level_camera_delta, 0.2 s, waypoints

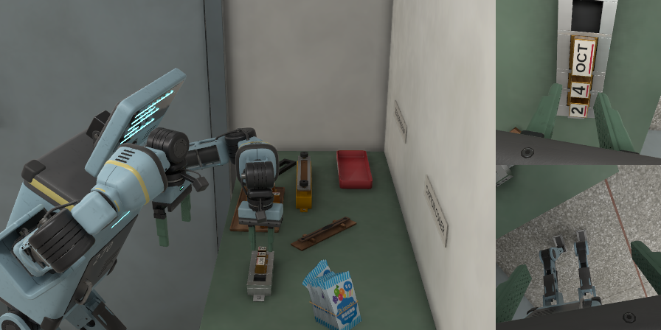R -190 713 1289, 0 100 0, -33 0 -94, 110. L 11 876 1473, 1 100 0, -97 1 23, 36. Base. Camera 960, -1 40 92, 100 3 0

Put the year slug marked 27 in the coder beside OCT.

R500500501 L514502608501546500500 B500500500
